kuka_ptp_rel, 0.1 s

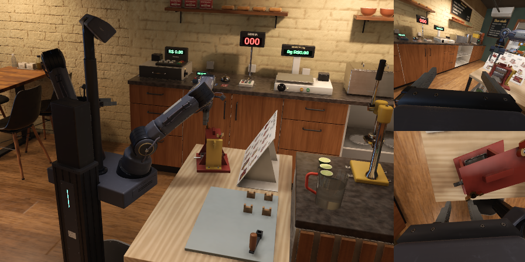R joints 40 35 59 81 132 -88 95, 497 -298 197, -1 1 -100, -96 -28 0, 40. L joints 47 -17 -2 150 84 73 38, 326 204 266, 82 -57 -7, -56 -82 11, 110. Torso joints 482. Base. Camera -1231 -1152 886, 83 43 -36, 47 -88 3

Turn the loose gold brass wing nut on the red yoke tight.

R: PTP_REL {A1 0.59, A2 0.32, A3 0.04, A4 -0.97, A5 -0.46, A6 -0.01, A7 -2.55}
R: GRIP(39.7)
